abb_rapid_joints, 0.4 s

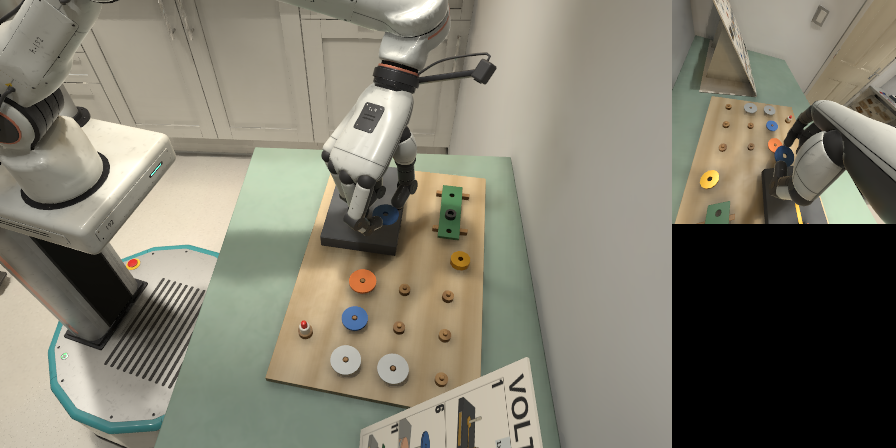R joints -14 41 66 -70 110 100, 716 16 113, 16 -7 -98, -39 -92 0, 17, tips 24 39 155, 24 92 156, 9 62 95, -14 59 84, -31 58 76. Torso joints 501. Camera 829 -446 670, -25 59 -77, 94 33 -5
MoveAbsJ [-14.3,41.3,66.0,-70.2,110.1,100.5], vmax, fine, tool0;
g_MoveTo 17.2;
Set_thumb [24.1,38.7,154.6];
Set_index [24.4,91.9,156.1];
Set_middle [8.9,62.5,94.5];
Set_ring [-14.2,59.3,84.1];
Set_little [-30.5,57.9,76.1];
Set_torso [501.0];

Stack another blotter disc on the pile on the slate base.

MoveAbsJ [-22.5,39.2,69.2,-69.7,115.4,104.7], vmax, fine, tool0;
g_MoveTo 2.4;
Set_thumb [24.8,42.5,153.6];
Set_index [25.4,87.9,155.0];
Set_middle [8.9,63.4,92.6];
Set_ring [-14.3,60.0,81.9];
Set_little [-30.5,57.9,74.1];
